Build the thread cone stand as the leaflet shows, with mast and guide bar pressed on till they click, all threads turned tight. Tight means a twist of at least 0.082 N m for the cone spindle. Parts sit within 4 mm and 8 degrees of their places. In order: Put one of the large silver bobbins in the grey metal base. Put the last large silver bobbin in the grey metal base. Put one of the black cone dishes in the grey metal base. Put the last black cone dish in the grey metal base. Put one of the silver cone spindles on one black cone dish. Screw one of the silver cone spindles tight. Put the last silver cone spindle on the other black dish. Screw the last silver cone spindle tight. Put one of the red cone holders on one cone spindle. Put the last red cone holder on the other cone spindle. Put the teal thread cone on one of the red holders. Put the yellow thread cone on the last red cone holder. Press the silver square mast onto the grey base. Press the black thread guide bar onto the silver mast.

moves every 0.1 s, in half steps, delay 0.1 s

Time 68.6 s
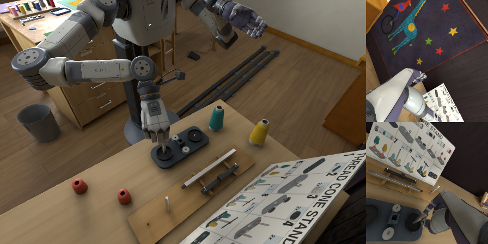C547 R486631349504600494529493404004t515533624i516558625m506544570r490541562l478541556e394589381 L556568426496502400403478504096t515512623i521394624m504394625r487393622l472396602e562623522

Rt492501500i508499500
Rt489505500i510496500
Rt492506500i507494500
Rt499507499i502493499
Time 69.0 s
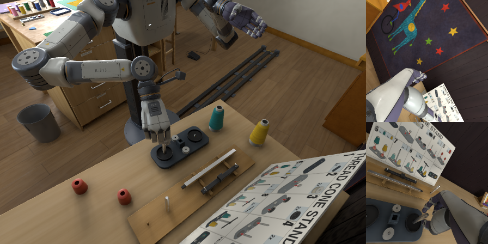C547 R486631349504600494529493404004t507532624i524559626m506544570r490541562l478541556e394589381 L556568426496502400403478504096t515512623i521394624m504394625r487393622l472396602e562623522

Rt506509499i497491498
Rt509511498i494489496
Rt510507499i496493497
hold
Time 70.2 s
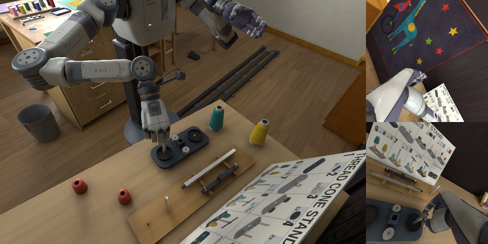C547 R486631349504600494528493404000t512535624i517556626m506544570r490541562l478541556e394589381 L556568426496502400403478504096t515512623i521394624m504394625r487393622l472396602e562623522

Rt502497500i500503500
Rt501496499i499504499
Rt499497499i502503499
Rt493500500i506501500
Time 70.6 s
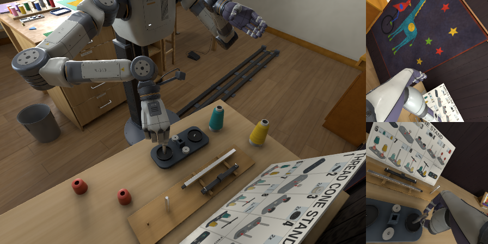C547 R486631349504600494529493404005t515532624i516559625m506544570r490541562l478541556e394589381 L556568426496502400403478504096t515512623i521394624m504394625r487393622l472396602e562623522

Rt490503500i510498500
Rt490506500i509495500
Rt496507500i504494500
Rt503509500i498492499
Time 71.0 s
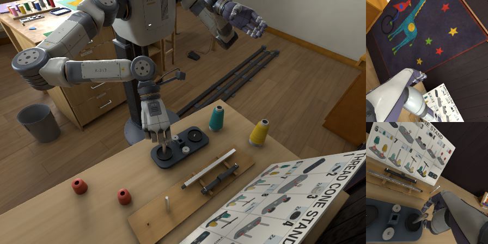C547 R486631349504600494528493404003t505533624i526558625m506544570r490541562l478541556e394589381 L556568426496502400403478504096t515512623i521394624m504394625r487393622l472396602e562623522

Rt509511498i495489497
Rt509510498i495489497
Rt510506499i496493498
Rt510506499i497493497
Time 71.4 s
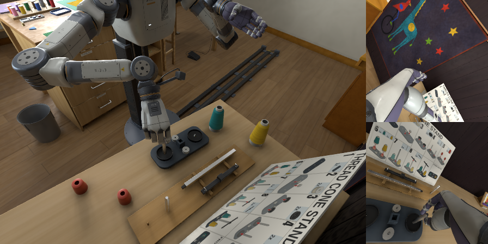C547 R486631349504600494528493404000t506539624i524552625m506544570r490541562l478541556e394589381 L556568426496502400403478504096t515512623i521394624m504394625r487393622l472396602e562623522

Rt510507498i497493496
Rt510508497i497492496
Rt511509497i497491496
Rt510510496i497490496
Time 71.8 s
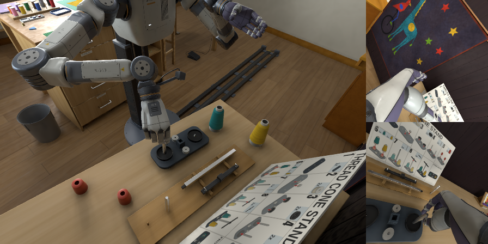C547 R486631349504600494529493404000t509537624i521554626m506544570r490541562l478541556e394589381 L556568426496502400403478504096t515512623i521394624m504394625r487393622l472396602e562623522

hold
Rt508512496
hold
Rt503498500i499503500
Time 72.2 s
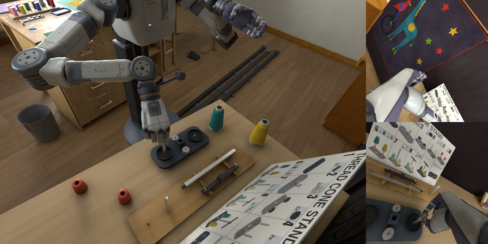C547 R486631349504600494529493404000t513535624i517555626m506544570r490541562l478541556e394589381 L556568426496502400403478504096t515512623i521394624m504394625r487393622l472396602e562623522

Rt503496500i499505500
Rt501496500
Rt496498500i504502500
Rt490502500i508499500
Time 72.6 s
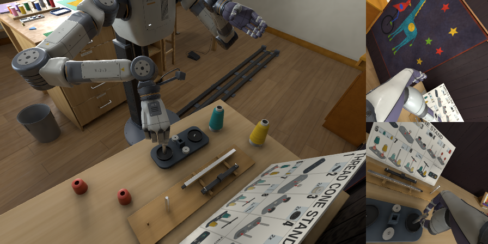C547 R486631349504600494529493404006t515531624i516559626m506544570r490541562l478541556e394589381 L556568426496502400403478504096t515512623i521394624m504394625r487393622l472396602e562623522

Rt489505500i510496500
Rt493507499i506494499
Rt501508499i501493499
Rt507510498i496490497
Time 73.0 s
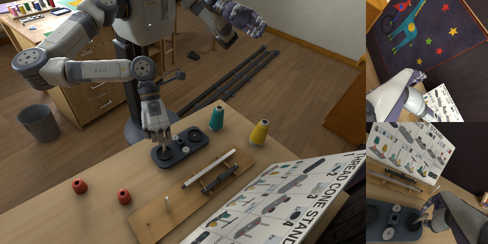C547 R486631349504600494529493404000t504535624i526556625m506544570r490541562l478541556e394589381 L556568426496502400403478504096t515512623i521394624m504394625r487393622l472396602e562623522

Rt510510498i495489496
Rt510506500i496493498
Rt510506499
Ri497493497
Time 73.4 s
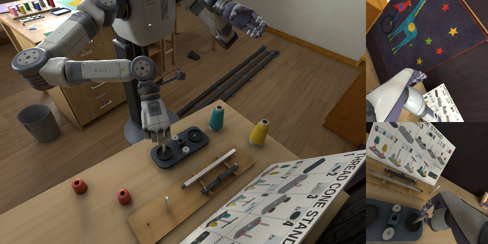C547 R486631349504600494529493404000t507539624i524552625m506544570r490541562l478541556e394589381 L556568426496502400403478504096t515512623i521394624m504394625r487393622l472396602e562623522

R500502500t510508497i497492496
Ri496491496
Rt510510497
Rt509511496i497490496
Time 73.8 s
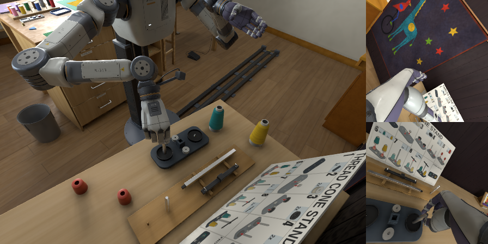C547 R486631349504600494529493404000t509536624i521554625m506544570r490541562l478541556e394589381 L556568426496502400403478504096t515512623i521394624m504394625r487393622l472396602e562623522

Rt509512496
hold
Rt503499500i500501500
Rt502496500i500504500
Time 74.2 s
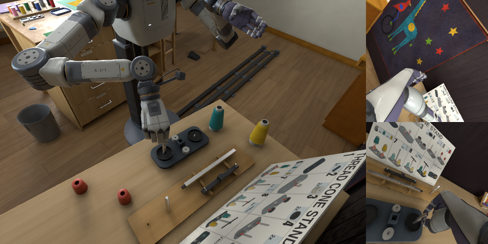C547 R486631349504600494528493404000t514535624i516556626m506544570r490541562l478541556e393589381 L555568426496502400403478504096t515512623i521394624m504394625r487393622l472396602e562623522

Rt501496499i500504499
Rt498498499i503503499
Rt492501500i507500500
Rt489504500i509497500
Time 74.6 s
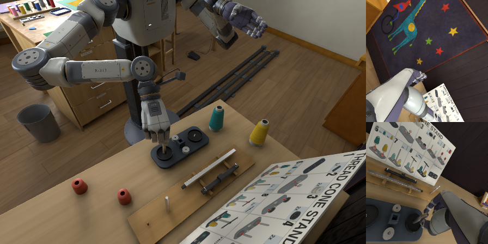C547 R486631349504600494529493404006t515531624i517560625m506544570r490541562l478541556e394589381 L556568426496502400403478504096t515512623i521394624m504394625r487393622l472396602e562623522

Rt490506500i508495500
Rt497507500i503494500
Rt505509499i498491498
Rt510511498i495488496
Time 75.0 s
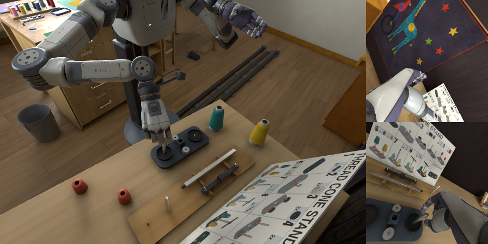C547 R486631349504600494529493404000t504536624i527555625m506544570r490541562l478541556e394589381 L556568426496502400403478504096t515512623i521394624m504394625r487393622l472396602e562623522

Rt510506499i495492497
Rt510506499
hold
Rt510507498i497492497
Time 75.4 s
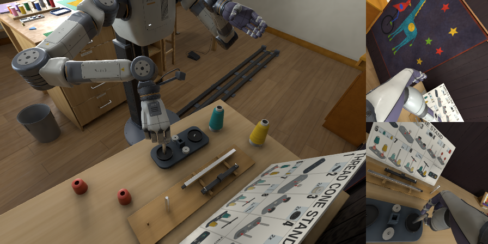C547 R486631349504600494529493404000t507538624i523553625m506544570r490541562l478541556e394589381 L556568426496502400403478504096t515512623i521394624m504394625r487393622l472396602e562623522

Rt510508497
Rt511509497i497491496
Rt510510496
Ri498490496
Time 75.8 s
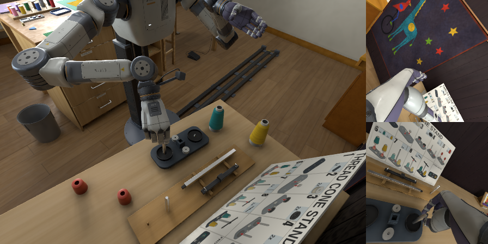C547 R486631349504600494528493404000t510536624i520555626m506544570r490541562l478541556e394589381 L556568426496502400403478504096t515512623i521394624m504394625r487393622l472396602e562623522

Rt508512496i499489496
Rt504500500i498501500
Rt503497500i499503500
Rt502496500i499505500
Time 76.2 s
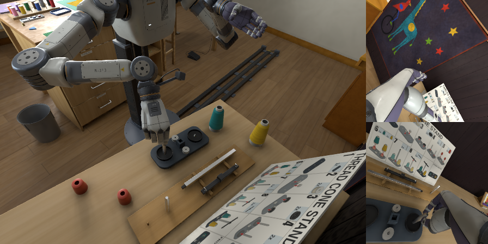C547 R486631349504600494529493404001t514534624i517556626m506544570r490541562l478541556e393589381 L556568426496502400403478504096t515512623i521394624m504394625r487393622l472396602e562623522

Rt499497499i501503499
Rt494499500i505501500
Rt490503500i509498500
Rt490506500i509495500
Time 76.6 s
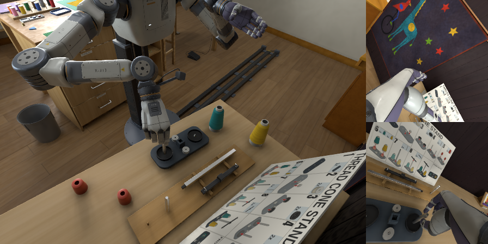C547 R486631349504600494529493404007t513531624i518560625m506544570r490541562l478541556e394589381 L556568426496502400403478504096t515512623i521394624m504394625r487393622l472396602e562623522

Rt494507499i505494499
Rt501508499i499492498
Rt507510499i495490497
Rt510510499i495489497
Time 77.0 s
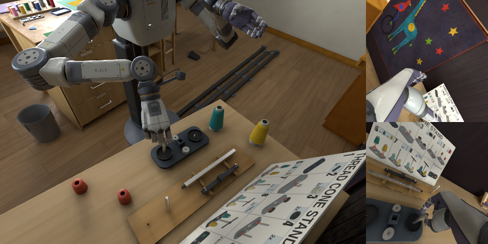C547 R486631349504600494528493404000t505538623i526553625m506544570r490541562l478541556e394589381 L556568426496502400403478504096t515512623i521394624m504394625r487393622l472396602e562623522

Rt510506499i496493498
Rt510506499
Rt510506498
Rt510508497i497492496
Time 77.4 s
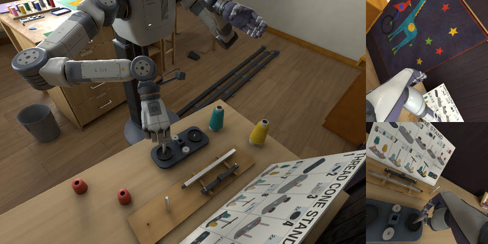C547 R486631349504600493529493404000t507538624i522553626m506544570r490541562l478541556e394589381 L556568426496502400403478504096t515512623i521394624m504394625r487393622l472396602e562623522

Rt510509497i497491496
Rt510510496
Rt509511496i498490496
hold
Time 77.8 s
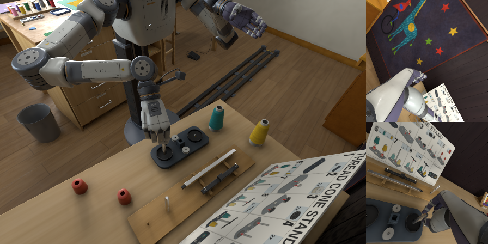C547 R486631349504600494528493404000t511536624i519555626m506544570r490541562l478541556e394589381 L556568426496502400403478504096t515512623i521394624m504394625r487393622l472396602e562623522

hold
Rt503499500i499502500
Rt502496500i499505500
Rt501496500
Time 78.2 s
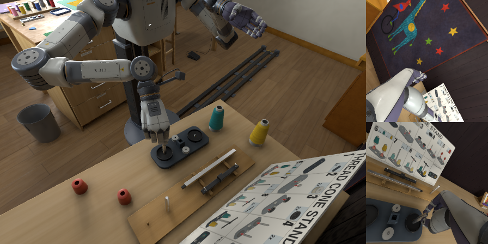C547 R486631349504600494528493404001t514534624i516557626m506544570r490541562l478541556e393589381 L555568426496502400403478504096t515512623i521394624m504394625r487393622l472396602e562623522

Rt497498500i503502500
Rt492501500i508499500
Rt490504500i510496500
Rt492506500i507494500
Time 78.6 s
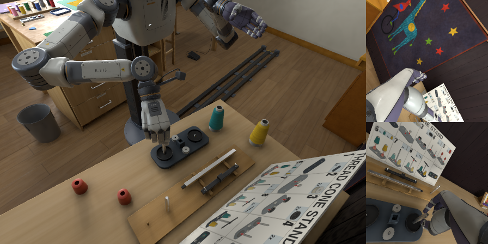C547 R486631349504600494529493404006t511531624i520560626m506544570r490541562l478541556e394589381 L556568426496502400403478504096t515512623i521394624m504394625r487393622l472396602e562623522

Rt499507499i502493499
Rt506510499i497491498
Rt509511498i494489496
Rt510506499i496493497
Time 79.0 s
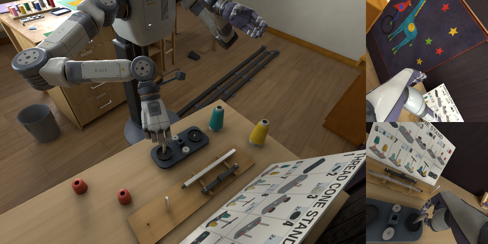C547 R486631349504600494528493404000t506538624i526552625m506544570r490541562l478541556e394589381 L556568426496502400403478504096t515512623i521394624m504394625r487393622l472396602e562623522

Ri497493497
Rt510507498
Ri497492497
Rt510509497i497492496
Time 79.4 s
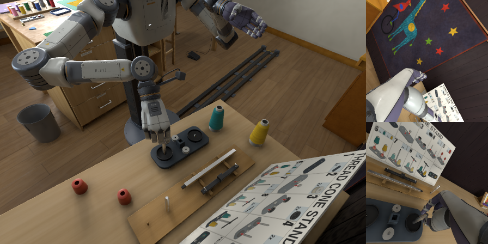C547 R486631349504600494529493404000t508538624i523553625m506544570r490541562l478541556e394589381 L556568426496502400403478504096t515512623i521394624m504394625r487393622l472396602e562623522

Ri496491496
Rt510510496
Rt510511496
hold
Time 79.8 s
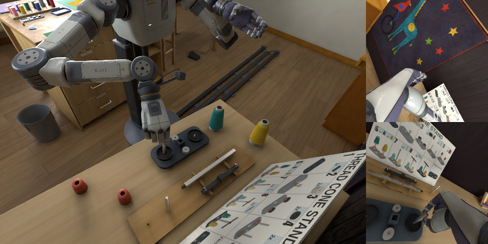C547 R486631349504600494529493404000t511535624i518555626m506544570r490541562l478541556e394589381 L556568426496502400403478504096t515512623i521394624m504394625r487393622l472396602e562623522

Rt503500500i498501500
Rt502497500i498504500
Rt501496499i498505499
Rt499497499i502503499
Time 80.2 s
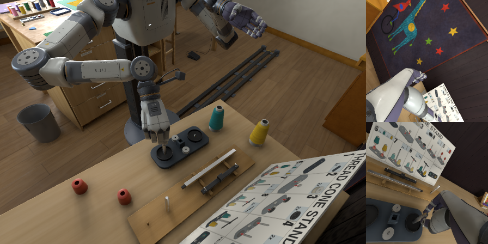C547 R486631349504600494529493404003t515533624i516558626m506544570r490541562l478541556e393589381 L556568426496502400403478504096t515512623i521394624m504394625r487393622l472396602e562623522

Rt493500500i506501500
Rt490503500i510497500
Rt490506500i509495500
Rt495507500i504494500
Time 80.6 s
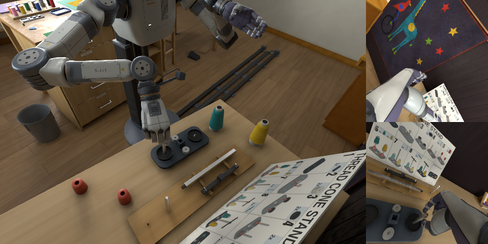C547 R486631349504600494529493404005t509532624i522560625m506544570r490541562l478541556e394589381 L556568426496502400403478504096t515512623i521394624m504394625r487393622l472396602e562623522

Rt503509500i498492499
Rt509510499i495489497
Rt510510498i495489496
Rt510506499i496493498
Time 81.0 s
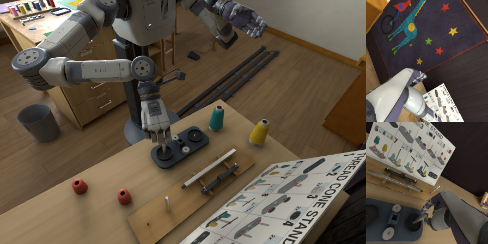C547 R486631349504600494528493404000t506539624i525552625m506544570r490541562l478541556e394589381 L556568426496502400403478504096t515512623i521394624m504394625r487393622l472396602e562623522

Ri497493497
Rt510507498
R500502500t510508497i497491496
Rt510509497
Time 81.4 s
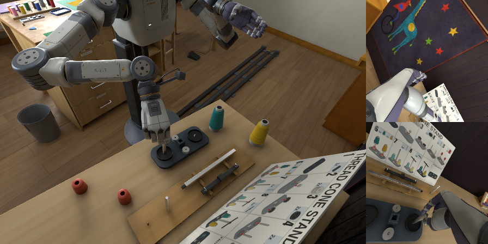C547 R486631349504600494528493404000t508538624i522554626m506544570r490541562l478541556e394589381 L556568426496502400403478504096t515512623i521394624m504394625r487393622l472396602e562623522

Rt510510496i497490495
hold
Rt509512496i499489496
hold
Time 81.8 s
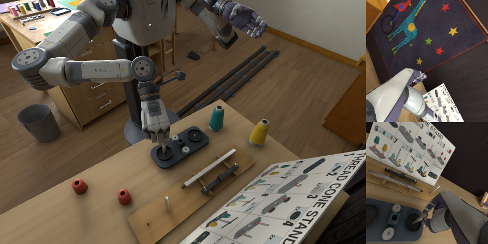C547 R486631349504600494529493404000t512535624i518555625m506544570r490541562l478541556e393589381 L556568426496502400403478504096t515512623i521394624m504394625r487393622l472396602e562623522

Rt503498500i498503500
Rt502495500i499505500
Rt500496499i500504499
Rt496498500i504502500
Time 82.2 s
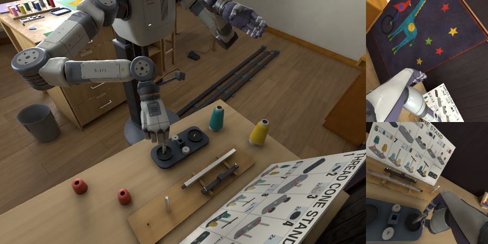C547 R486631349504600494529493404004t515532624i516558625m506544570r490541562l478541556e393589381 L555568426496502400403478504096t515512623i521394624m504394625r487393622l472396602e562623522

Rt491502500i508499500
Rt490505500i510496500
Rt494507500i507494500
Rt500508499i501493499
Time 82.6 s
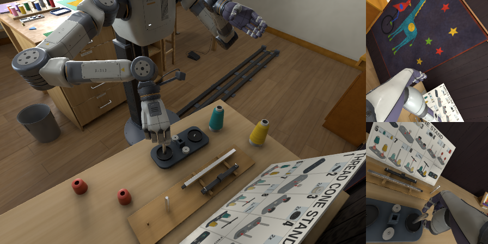C547 R486631349504600494529493404004t507533624i524558625m506544570r490541562l478541556e394589381 L556568426496502400403478504096t515512623i521394624m504394625r487393622l472396602e562623522

Rt507510499i496490498
Rt509510498i494489496
Rt510506499i496493497
Ri497493497
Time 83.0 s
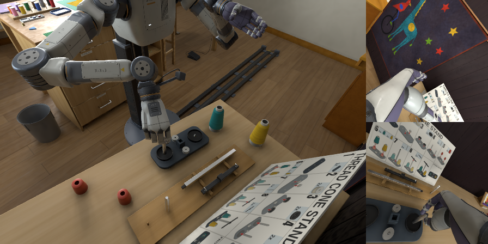C547 R486631349504600494529493404000t507539624i524552625m506544570r490541562l478541556e394589381 L556568426496502400403478504096t515512623i521394624m504394625r487393622l472396602e562623522

Rt510507498
Ri497492497
Rt510509497i497492496
Ri497491496
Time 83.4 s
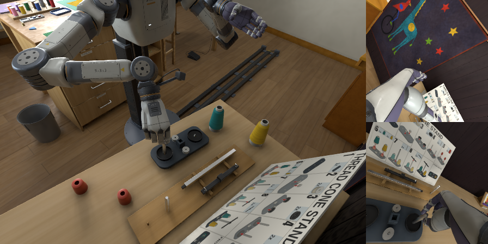C547 R486631349504600494529493404000t508537624i522554626m506544570r490541562l478541556e394589381 L556568426496502400403478504096t515512623i521394624m504394625r487393622l472396602e562623522

Rt510511496i497490496
hold
hold
Rt503499500i499501500
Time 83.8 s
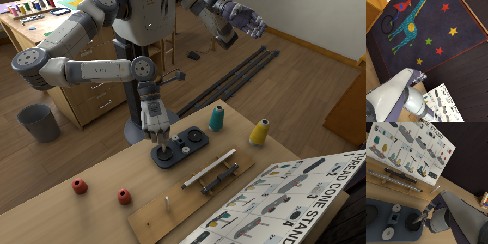C547 R486631349504600494528493404000t512535624i516556626m506544570r490541562l478541556e393589381 L556568426496502400403478504096t515512623i521394624m504394625r487393622l472396602e562623522

Rt503496500i500504500
Rt502496500i500505500
Rt498498499i503503499
Rt492501500i507500500
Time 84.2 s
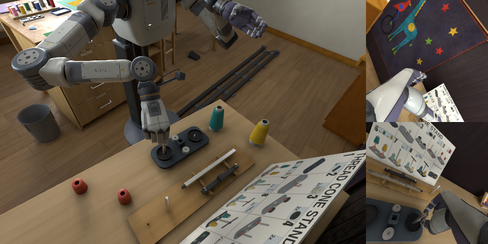C547 R486631349504600494529493404005t515531624i516559626m506544570r490541562l478541556e393589381 L556568426496502400403478504096t515512623i521394624m504394625r487393622l472396602e562623522

Rt489504500i509496500
Rt491505500i508495500
Rt498507499i503494499
Rt505509499i498491498
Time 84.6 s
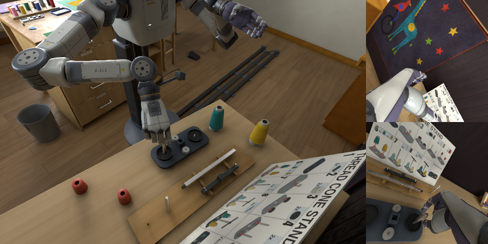C547 R486631349504600494529493404002t505534624i526557625m506544570r490541562l478541556e394589381 L556568426496502400403478504096t515512623i521394624m504394625r487393622l472396602e562623522

Rt509511499i495489497
Rt510507500i495492498
Rt509506499
Rt510506498i497493497
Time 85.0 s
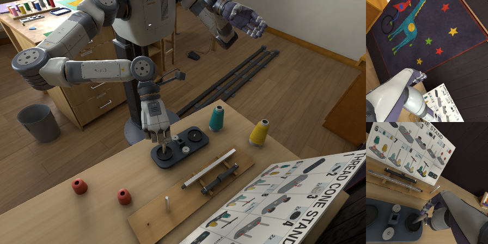C547 R486631349504600494528493404000t507539624i524552625m506544570r490541562l478541556e394589381 L556568426496502400403478504096t515512623i521394624m504394625r487393622l472396602e562623522

Rt510508497i497492496
hold
Rt510510497i497491496
Rt510511496
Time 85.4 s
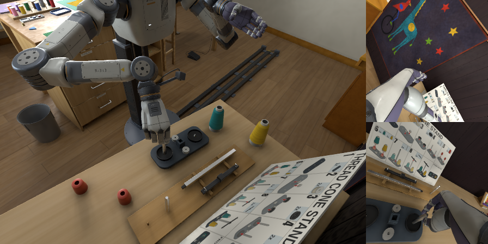C547 R486631349504600494529493404000t509537624i521554626m506544570r490541562l478541556e394589381 L556568426496502400403478504096t515512623i521394624m504394625r487393622l472396602e562623522

Ri498490496
Rt509512496
Rt504500500i498501500
Rt503497500i499503500
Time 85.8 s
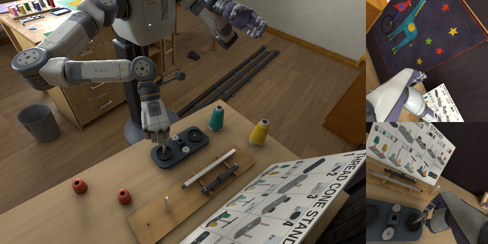C547 R486631349504600494528493404001t514535624i516556626m506544570r490541562l478541556e393589381 L556568426496502400403478504096t515512623i521394624m504394625r487393622l472396602e562623522

Rt502496499i499505499
Rt499497499i501503499
Rt494499500i505501500
Rt490503500i509498500
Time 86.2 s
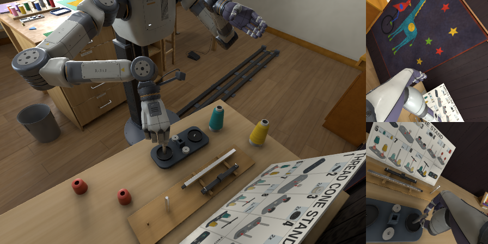C547 R486632349504600494529493404006t515531624i516560625m506544570r490541562l478541556e394589381 L556568426496502400403478504096t515512623i521394624m504394625r487393622l472396602e562623522

Rt490506500i510495500
Rt495507500i506494500
Rt502508500i500492499
Rt508510499i495489497
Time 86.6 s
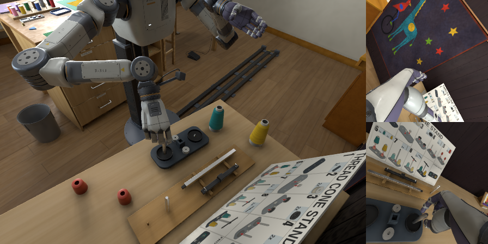C547 R486631349504600494528493404000t504536624i527556625m506544570r490541562l478541556e394589381 L556568426496502400403478504096t515512623i521394624m504394625r487393622l472396602e562623522

Rt509510498i494489496
Rt510506499i496493498
hold
Rt510507498i497493497
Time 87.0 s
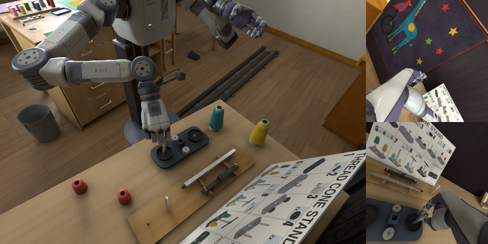C547 R486631349504600494529493404000t507539624i523552625m506544570r490541562l478541556e394589381 L556568426496502400403478504096t515512623i521394624m504394625r487393622l472396602e562623522

Ri496492496
Rt509509496
Rt509511496i497490496
Rt509512496
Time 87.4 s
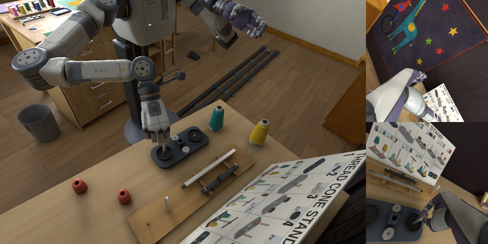C547 R486631349504600494529493404000t510536624i520555626m506544570r490541562l478541556e394589381 L556568426496502400403478504096t515512623i521394624m504394625r487393622l472396602e562623522

hold
hold
Rt503499499i499502499
Rt503496499i499505499
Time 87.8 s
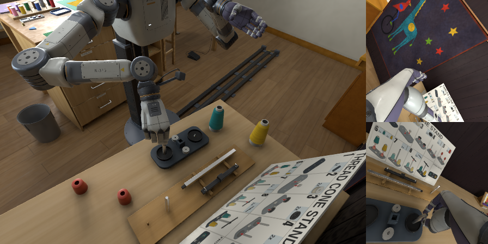C547 R486631349504600494528493404000t513535624i517556626m506544570r490541562l478541556e393589381 L555568426496502400403478504096t515512623i521394624m504394625r487393622l472396602e562623522

Rt501496499
Rt497498500i503503500
R500500500t492501500i508499500
Rt490505500i510496500
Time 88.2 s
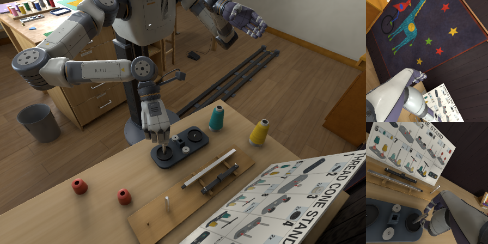C547 R486631349504600494529493404007t514531624i517560625m506544570r490541562l478541556e394589381 L556568426496502400403478504096t515512623i521394624m504394625r487393622l472396602e562623522

Rt492506500i507494500
Rt498507500i501493500
Rt505509499i496491498
Rt509511498i494489496
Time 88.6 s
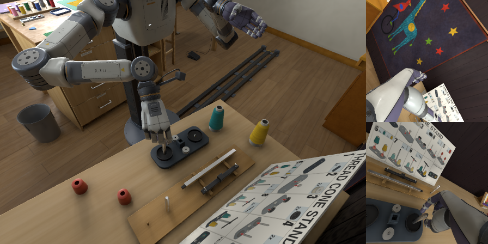C547 R486632349504600494528493404000t504536624i527555625m506544570r490541562l478541556e394589381 L556568426496502400403478504096t515512623i521394624m504394625r487393622l472396602e562623522

Rt510506499i496493497
Rt510506499i497493498
hold
Rt510508498i498492497
